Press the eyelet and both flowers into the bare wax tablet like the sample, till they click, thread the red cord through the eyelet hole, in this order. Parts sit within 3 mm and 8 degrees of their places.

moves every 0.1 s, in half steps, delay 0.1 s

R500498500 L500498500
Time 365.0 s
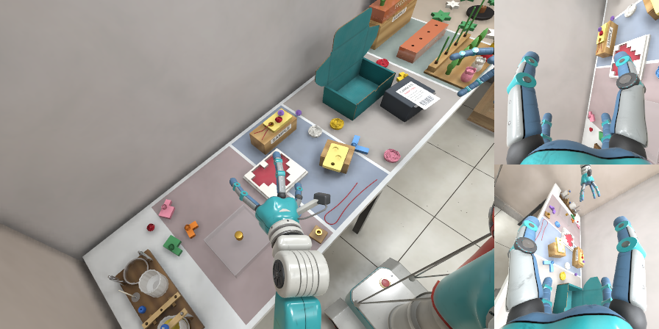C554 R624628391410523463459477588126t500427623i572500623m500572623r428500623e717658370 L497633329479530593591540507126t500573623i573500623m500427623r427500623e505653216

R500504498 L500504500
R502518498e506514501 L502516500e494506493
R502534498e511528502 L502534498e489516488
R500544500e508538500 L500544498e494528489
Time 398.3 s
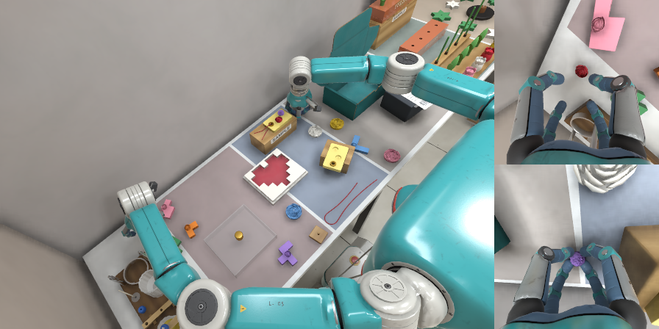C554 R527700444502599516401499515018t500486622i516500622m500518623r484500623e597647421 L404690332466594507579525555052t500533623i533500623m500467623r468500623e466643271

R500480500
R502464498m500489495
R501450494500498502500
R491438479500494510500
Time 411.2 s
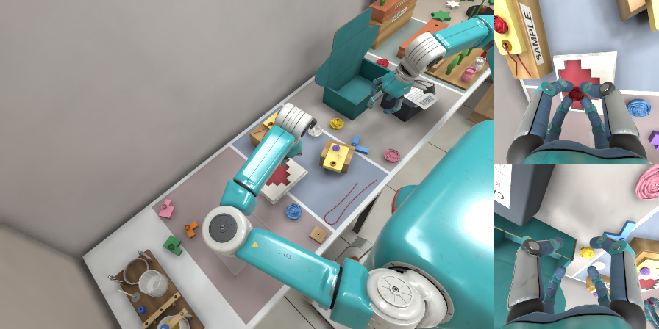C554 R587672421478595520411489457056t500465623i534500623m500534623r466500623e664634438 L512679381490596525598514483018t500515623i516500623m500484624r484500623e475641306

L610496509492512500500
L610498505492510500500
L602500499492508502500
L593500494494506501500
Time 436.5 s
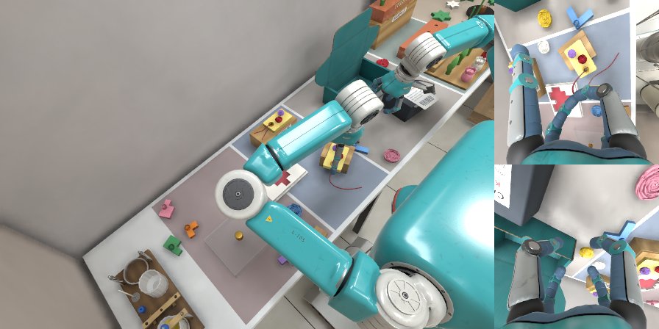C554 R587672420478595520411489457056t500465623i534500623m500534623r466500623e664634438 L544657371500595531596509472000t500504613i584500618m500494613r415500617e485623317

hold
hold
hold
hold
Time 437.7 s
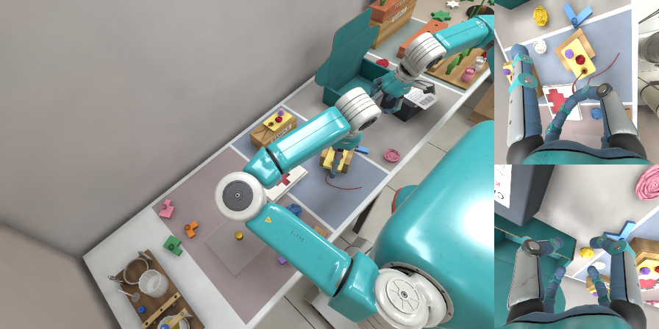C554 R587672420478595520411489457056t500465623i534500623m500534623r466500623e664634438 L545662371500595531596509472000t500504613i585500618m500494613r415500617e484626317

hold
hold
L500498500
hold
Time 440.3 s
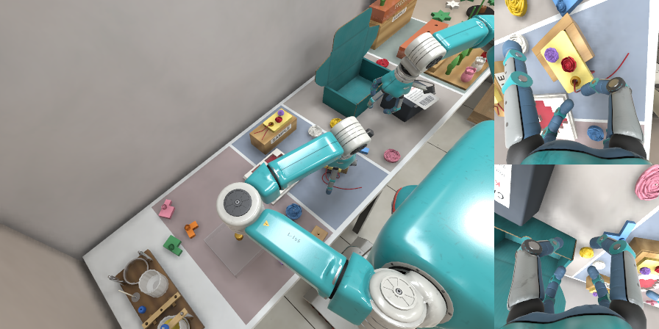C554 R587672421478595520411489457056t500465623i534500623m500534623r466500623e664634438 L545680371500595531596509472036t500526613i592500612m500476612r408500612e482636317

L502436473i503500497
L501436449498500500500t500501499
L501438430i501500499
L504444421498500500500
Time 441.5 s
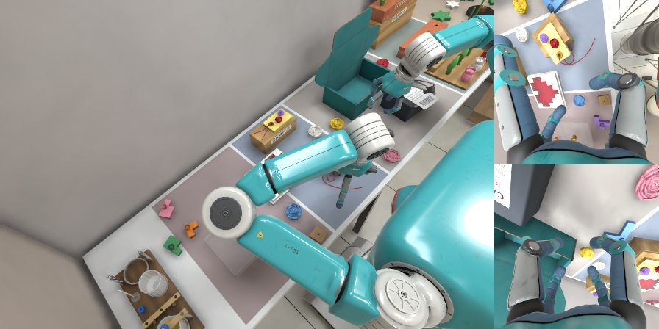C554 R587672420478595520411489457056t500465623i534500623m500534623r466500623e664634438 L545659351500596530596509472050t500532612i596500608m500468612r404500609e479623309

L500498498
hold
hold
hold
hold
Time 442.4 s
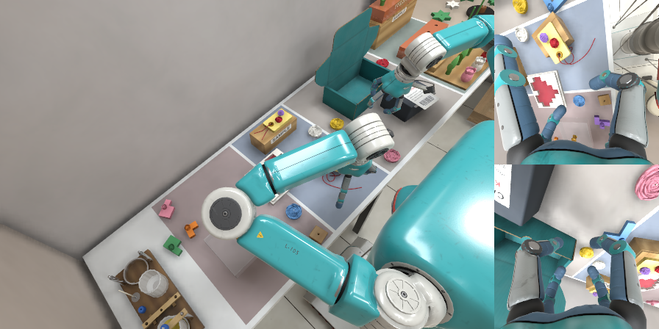C554 R587672420478595520411489457056t500465623i534500623m500534623r466500623e664634438 L545659351500596529596509472050t500532612i596500608m500468612r404500609e479623309

hold
hold
hold
hold
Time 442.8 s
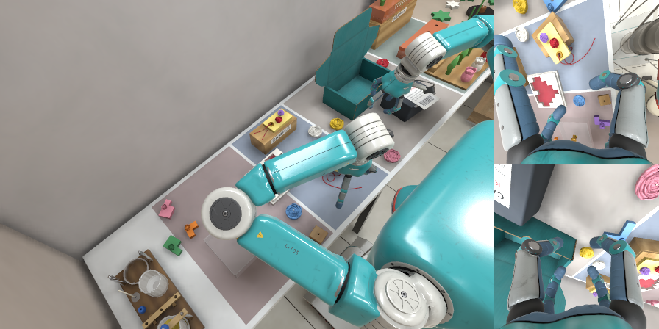C554 R587672420478595520411489457056t500465623i534500623m500534623r466500623e664634438 L545659351500596529596509472050t500532612i596500608m500468612r404500609e479623309

done
